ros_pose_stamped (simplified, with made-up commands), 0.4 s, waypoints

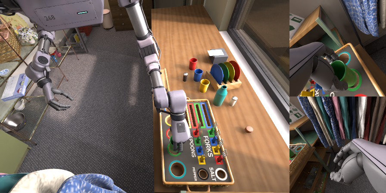R 177 -156 273, 9 72 -69, 96 -25 -14, 26, tips 15 26 125, 22 67 125, 5 67 125, -13 68 122, -33 68 109. L 442 340 158, 0 -1 -100, -100 7 0, 52, tips 15 -10 125, 23 -77 126, 5 -77 125, -12 -42 56, -28 -39 51. Base. Camera 714 217 851, -64 3 -77, 15 98 -9
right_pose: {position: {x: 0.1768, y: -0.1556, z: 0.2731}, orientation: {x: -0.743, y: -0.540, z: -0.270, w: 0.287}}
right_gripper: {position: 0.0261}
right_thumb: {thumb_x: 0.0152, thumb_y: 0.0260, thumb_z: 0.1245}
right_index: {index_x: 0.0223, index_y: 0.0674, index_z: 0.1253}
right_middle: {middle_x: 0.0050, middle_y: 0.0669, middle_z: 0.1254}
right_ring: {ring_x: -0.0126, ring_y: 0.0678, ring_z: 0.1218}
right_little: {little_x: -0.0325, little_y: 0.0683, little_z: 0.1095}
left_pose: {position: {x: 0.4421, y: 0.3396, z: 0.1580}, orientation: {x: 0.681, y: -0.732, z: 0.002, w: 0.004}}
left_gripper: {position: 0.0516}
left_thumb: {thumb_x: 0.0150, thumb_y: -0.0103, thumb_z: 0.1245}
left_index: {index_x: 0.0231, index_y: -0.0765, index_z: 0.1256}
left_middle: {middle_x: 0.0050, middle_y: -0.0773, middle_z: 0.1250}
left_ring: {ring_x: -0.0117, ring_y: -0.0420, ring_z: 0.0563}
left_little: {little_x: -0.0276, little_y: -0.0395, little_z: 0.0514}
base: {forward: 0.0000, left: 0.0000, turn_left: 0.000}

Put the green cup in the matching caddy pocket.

right_pose: {position: {x: 0.1766, y: -0.1557, z: 0.2731}, orientation: {x: -0.744, y: -0.540, z: -0.270, w: 0.287}}
right_gripper: {position: 0.0258}
right_thumb: {thumb_x: 0.0153, thumb_y: 0.0256, thumb_z: 0.1245}
right_index: {index_x: 0.0223, index_y: 0.0672, index_z: 0.1256}
right_middle: {middle_x: 0.0050, middle_y: 0.0672, middle_z: 0.1254}
right_ring: {ring_x: -0.0130, ring_y: 0.0677, ring_z: 0.1218}
right_little: {little_x: -0.0324, little_y: 0.0684, little_z: 0.1094}
left_pose: {position: {x: 0.4419, y: 0.3391, z: 0.1286}, orientation: {x: 0.683, y: -0.730, z: 0.010, w: -0.010}}
left_gripper: {position: 0.0367}
left_thumb: {thumb_x: 0.0158, thumb_y: -0.0260, thumb_z: 0.1230}
left_index: {index_x: 0.0223, index_y: -0.0677, index_z: 0.1245}
left_middle: {middle_x: 0.0050, middle_y: -0.0705, middle_z: 0.1237}
left_ring: {ring_x: -0.0115, ring_y: -0.0412, ring_z: 0.0568}
left_little: {little_x: -0.0273, little_y: -0.0392, little_z: 0.0522}
